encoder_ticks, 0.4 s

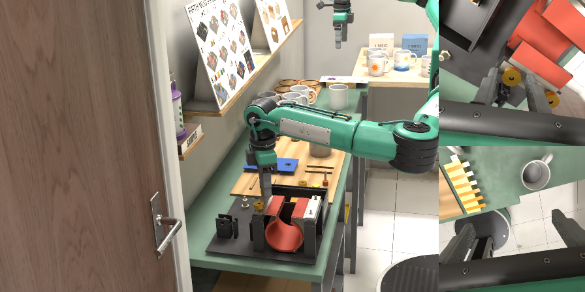R joints 137 64 -121 104 112 -97 37, 517 -396 307, 0 0 -100, 0 -100 0, 110. L joints 88 82 -83 92 90 -96 -140, 513 597 151, -1 0 -100, -50 87 0, 39. Torso joints 567. Base. Camera 69 1851 849, 38 -84 -39, -92 -38 -7
3610,2772,672,3236,3321,941,2465,110,3052,2982,1104,3100,3074,961,456,39,567,0,0,2048

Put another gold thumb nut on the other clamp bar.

3610,2772,672,3236,3321,941,2465,110,3063,2975,1126,3145,3082,933,597,43,567,0,0,2048
